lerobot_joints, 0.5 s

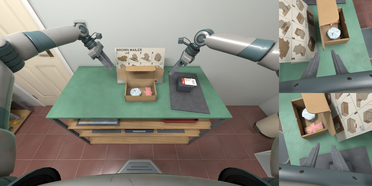R joints 94 47 -96 91 101 -66 -21, 698 -225 224, 16 35 -92, 90 -44 -1, 39. L joints 96 37 -102 69 123 -71 -64, 740 204 232, 0 -48 -88, -100 -1 1, 40. Torso joints 765. Base. Head 0 50. Camera 135 0 666, 64 0 -77, 0 -100 0
{"right_j1.pos": 94.1, "right_j2.pos": 46.5, "right_j3.pos": -95.5, "right_j4.pos": 91.4, "right_j5.pos": 101.1, "right_j6.pos": -66.1, "right_j7.pos": -21.3, "right_grip.pos": 31, "left_j1.pos": 96.0, "left_j2.pos": 36.9, "left_j3.pos": -101.6, "left_j4.pos": 68.6, "left_j5.pos": 123.1, "left_j6.pos": -70.8, "left_j7.pos": -64.2, "left_grip.pos": 31, "t1.pos": 765.1, "forward.pos": 0.0, "left.pos": 0.0, "turn_left.pos": 0.0, "pan.pos": 0.0, "tilt.pos": 49.9}

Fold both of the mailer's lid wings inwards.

{"right_j1.pos": 88.0, "right_j2.pos": 36.8, "right_j3.pos": -86.7, "right_j4.pos": 63.4, "right_j5.pos": 115.8, "right_j6.pos": -77.6, "right_j7.pos": -67.3, "right_grip.pos": 31, "left_j1.pos": 94.8, "left_j2.pos": 36.8, "left_j3.pos": -100.7, "left_j4.pos": 67.0, "left_j5.pos": 124.8, "left_j6.pos": -69.6, "left_j7.pos": -66.3, "left_grip.pos": 31, "t1.pos": 765.2, "forward.pos": 0.0, "left.pos": 0.1, "turn_left.pos": 0.0, "pan.pos": 0.1, "tilt.pos": 49.9}
